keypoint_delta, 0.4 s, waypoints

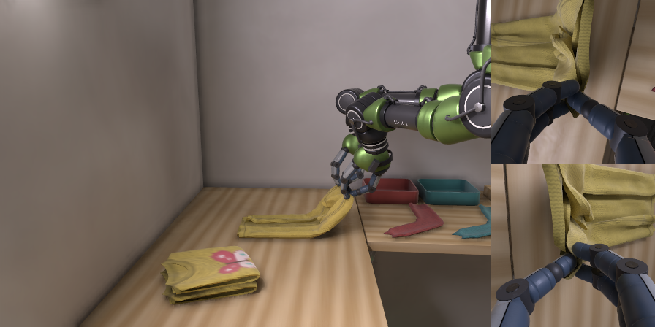R 268 348 1228, -44 88 -19, -90 -43 6, 0, tips 0 -5 145, 12 7 147, -12 7 145. L 266 343 1103, -35 86 37, 92 39 -5, 0, tips 0 3 145, 12 -3 147, -12 -9 147. Base. Camera 467, -1 23 97, 100 3 0

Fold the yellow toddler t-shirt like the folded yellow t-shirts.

R490488501492496499492495499t500529481i500475486m500480490 L487486500495499501495498501t500473481i500524486m500525486 B500500500
